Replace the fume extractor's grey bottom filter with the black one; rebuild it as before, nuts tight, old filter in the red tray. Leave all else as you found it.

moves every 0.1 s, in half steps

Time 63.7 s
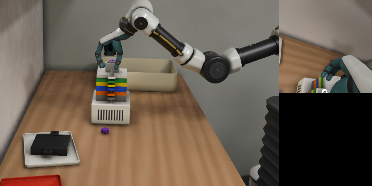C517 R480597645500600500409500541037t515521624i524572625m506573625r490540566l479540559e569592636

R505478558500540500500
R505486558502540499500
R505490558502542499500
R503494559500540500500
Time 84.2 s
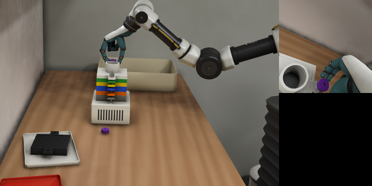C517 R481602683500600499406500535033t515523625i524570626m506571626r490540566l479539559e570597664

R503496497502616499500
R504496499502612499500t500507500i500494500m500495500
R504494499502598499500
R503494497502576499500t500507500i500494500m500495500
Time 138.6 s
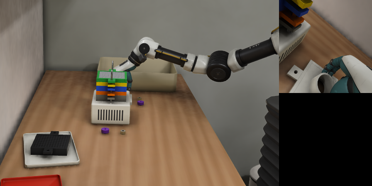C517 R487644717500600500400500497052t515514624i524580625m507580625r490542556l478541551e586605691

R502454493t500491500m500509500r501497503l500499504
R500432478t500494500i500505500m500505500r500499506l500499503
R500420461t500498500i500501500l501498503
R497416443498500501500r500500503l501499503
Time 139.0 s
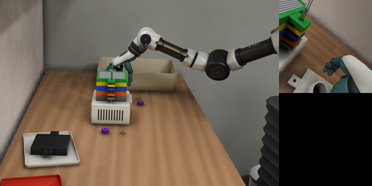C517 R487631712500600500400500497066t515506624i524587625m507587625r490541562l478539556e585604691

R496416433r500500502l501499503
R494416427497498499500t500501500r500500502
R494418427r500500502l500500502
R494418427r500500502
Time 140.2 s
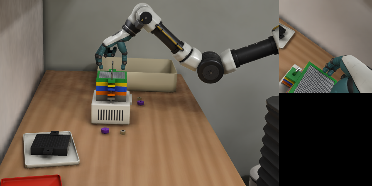C517 R481604666499600497400499495065t515507624i524587625m507587625r490540566l478539559e571599662

R501496487
hold
hold
hold
Rt500499500i500502500
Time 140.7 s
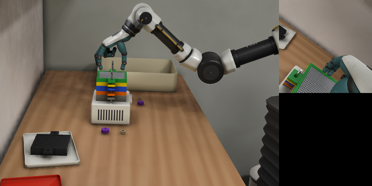C517 R481604665499600497400499495065t515507624i524587625m507587625r490540566l478539559e571599660

Rt500488500i500514498m499507499r500499505l501500502
Rt498474495i499527492m499518496r498509529l501500517
Rt498465488i498537484m498535488r496544548l497519540
Rt501468482i497527486m498534485r495577538l492561539
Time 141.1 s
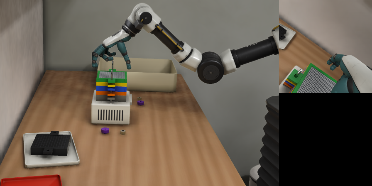C517 R481604665499600497400499495096t514484621i523612618m506605621r488548596l479539578e571599660

Rt501480486i498517489m498522489r498582509l490581511
Rt501491493i499507495m499512493r502547494l493567485
Rt502494495m500505497r503517493l498533479
Rt501498497r501507495
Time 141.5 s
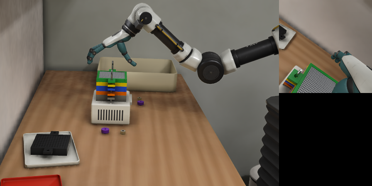C517 R481604665499600497400499495096t515464608i521630607m504630609r487625608l469623585e571599661

R504504499t500507506i500488510m500489509r500498503l502497504
R505516496t500510508i500496504m500497502r500498503l502496505
R505528496t500509505i500495502m500497501r500495505l502495505
R503532497t500502501i500495503m500495504r500494504l501496504
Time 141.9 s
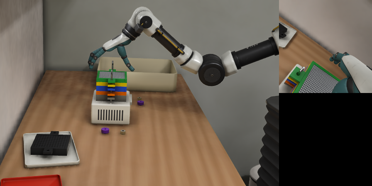C517 R481608665499600497400499495096t515473614i521623612m504625612r487624611l471619590e572601661

R504532499i500495504m500496504r500495504l501496504
R504528499i500498503m500496504
R504520499t500501501i500498502m500497502
Rt500502502r500499500
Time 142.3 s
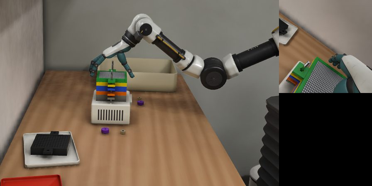C517 R481614665499600497400499495096t515473614i521619616m504620617r487619614l472616593e574605661

Rt500503502i500497502m500498501
Rt500511505i500493503m500496501
Rt500501500i500494503m500495503r500495503l500495504
Rt500510506i500488507m500489507r500489507l500489509
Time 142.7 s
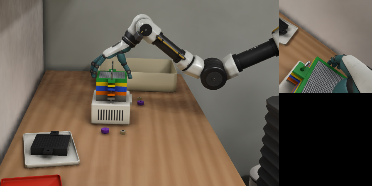C517 R481614665499600497400499495096t515479617i521612620m504615620r487616616l472613596e574605661

Rt500507505m500490507r500489507l500489508
Ri500489505m500489504r500489504l500490507
Rt500506501i500490503m500495501r500489502l500492505
Rt501517504i500485505m500494501
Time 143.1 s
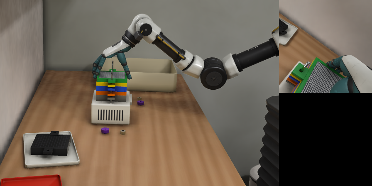C517 R481614665498600497400498495096t515481620i521608623m504605625r487604621l472600605e574605661

Rt501530505i499480505m500492501r500496501
R506500498499500498500t501533505i499479505m500491501r500496501
R506488498t500531504i499479505r500495501
R504466499i500477505m500490501
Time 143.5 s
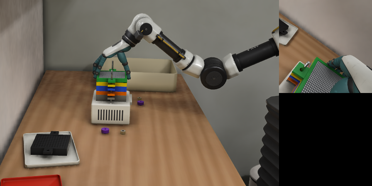C517 R481613664499600496400499495096t516486622i521608623m504605625r487605621l472598606e574605661

R502442499t499528503m500489501r501493502
R502422499
R504418499
R506416500
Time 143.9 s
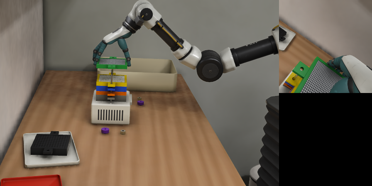C517 R481599665499600496400499495096t517487622i521609623m504606625r488606621l472598606e570598660

R526434505t497526503i499475506m500488501
R558462516
R585496525
R598518531
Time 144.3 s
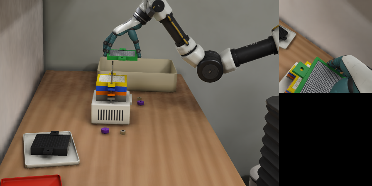C517 R492594668499600496400499495096t517486622i521609623m504606625r488606621l472598606e572599665

R600534532t496525503i500475506
R599546530
R592558527
R581570522t495526503
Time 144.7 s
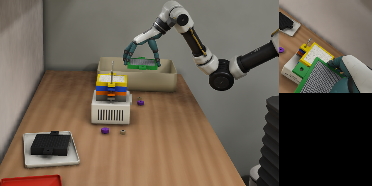C517 R511604674499600497400498495096t516485622i521609623m504606625r488606621l472598606e587612684

R567584517
R547594510499498498500
R530602506
R520606503
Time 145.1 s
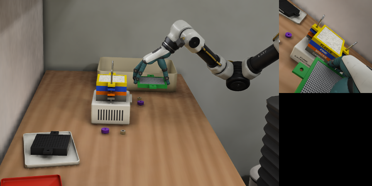C517 R519623677500600497400499495096t515485622i521609623m504606625r488606621l472598606e607617701

R518608502
R518608502
R514596503t495525503m501487502
R509578501
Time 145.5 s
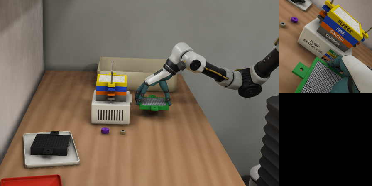C517 R522642677500600496400500495096t515485622i521609623m504606625r488606621l472598606e618623701

R504556499
R501538497
R502520499
R502508499
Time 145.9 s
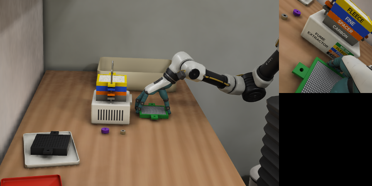C517 R522651678499600496400499494096t514485622i521609623m505607625r488606621l472598606e621627698

hold
hold
R502502499t497518503i499482505m500490501r500494502
Rt499506501i500494502m500497500r500498501
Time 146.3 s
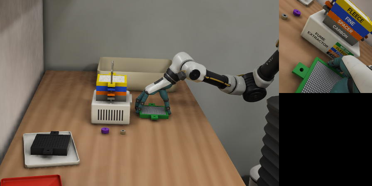C517 R522651678498600497400498494096t514485622i521609623m505607625r488607621l472598606e622627698

R502500499t500499500i500501500m500501500r500501500l500501500
R502496499t500497499i500503498m500503499r500503499l500503499
R501474497t500496498i500505497m500505497r500505497l500504498
R499448498t500497498i500504497r500504498l501505497
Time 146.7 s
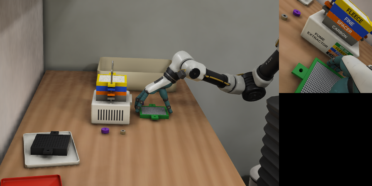C517 R522649678499600496400499495096t515480620i521613621m505610623r488610620l472601604e621627699

R494414496500500500500t500492495i500510493m499511492r500508494l500515489
R492398495t498494496i500505497m499507496r500508495
R486384492t497496497i500503498
R482380492t500499499m500501500
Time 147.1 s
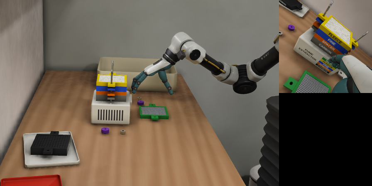C517 R520629677499600496400499495096t513475616i521619617m504618618r488619614l473612597e613620702

R477378490t502501499
R468384489
R450392483t501501500
R433406476
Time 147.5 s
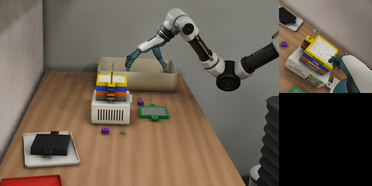C517 R513609675499600496400499495096t515476616i521618617m504619618r488619614l473612596e595615692

R413430469
R401458465
R398496462
R401524465
